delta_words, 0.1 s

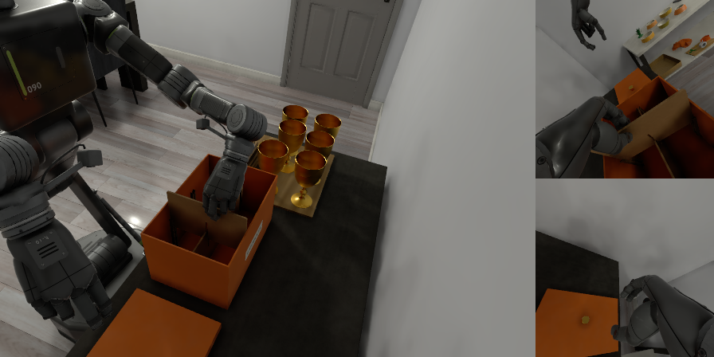R -219 492 253, 0 100 0, 71 0 -71, 52, tips 15 14 124, 24 80 125, 6 80 125, -10 40 66, -22 39 60. L -67 609 542, -5 100 -8, 35 9 93, 0, tips 15 -39 124, 24 -52 125, 6 -52 125, -10 -40 59, -21 -38 54. Base. Camera 826, 6 67 74, 100 -9 0

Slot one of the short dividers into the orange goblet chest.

R right 0 tipaway 0 open 1t500500500i500499500m500500500r500501500l501500500 L down 33t506462478i495520490m498520487r500500500l500500500 B500500500
